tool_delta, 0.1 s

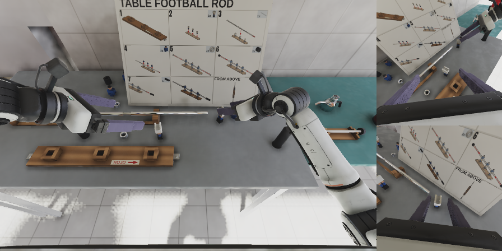R 149 457 441, -37 71 61, 86 0 52, 54. L -190 362 327, 46 71 54, 77 -1 -64, 128. Base. Head 0 52. Camera 1353, 0 79 62, 100 0 0

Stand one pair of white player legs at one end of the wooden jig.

R493496520 L500500500 B500500500 E500500
